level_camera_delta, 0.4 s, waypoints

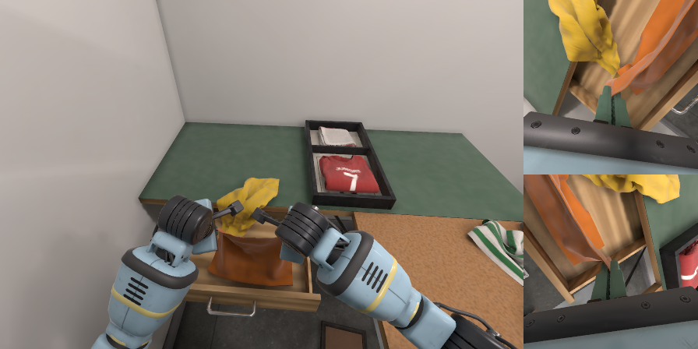R 75 527 344, 3 87 48, 22 -48 85, 2. L -126 524 363, 3 87 49, 19 48 -86, 2. Base. Head 5 42. Camera 1412, 0 67 74, 100 0 0

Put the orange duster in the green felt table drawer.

R504577578477499502498 L504575579477500502498 E500499
